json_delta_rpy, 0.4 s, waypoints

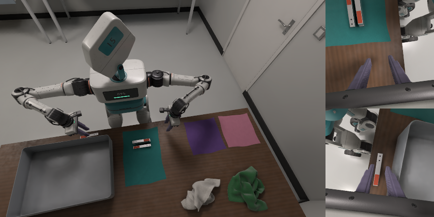R 267 -261 882, 0 27 -96, 100 5 2, 32. L 323 265 898, 0 -17 -98, -100 0 0, 49. Base. Camera 748 82 1888, -49 16 -86, 20 98 6

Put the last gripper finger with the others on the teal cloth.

{"right": {"position": {"x": -0.6, "y": -9.9, "z": -15.0}, "rotation": {"roll": -0.5, "pitch": 0.0, "yaw": 0.0}}, "left": {"position": {"x": 0.0, "y": -0.1, "z": -0.3}}, "base": {"forward": -0.1, "left": 0.0, "turn_left": 0.0}}
